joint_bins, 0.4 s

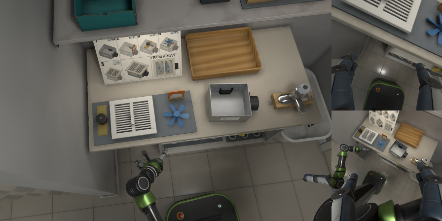R joints 48 84 145 -33 94 -12, 252 -217 1458, 48 22 -85, 48 -88 5, 126, tips 0 -75 146, 12 74 147, -12 74 147. L joints 16 -19 119 50 -77 75, 457 220 873, 51 0 -86, 20 -97 12, 126, tips 0 75 145, 12 -74 147, -12 -74 147. Torso joints 660. Base. Camera 235 188 2099, 33 -6 -94, -23 -97 -1

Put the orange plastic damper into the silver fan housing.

123 116 126 124 130 125 253 128 132 128 128 124 128 128 124 128 128 129 134 127 123 134 255 128 124 128 128 132 128 128 132 128 128 128 128 128
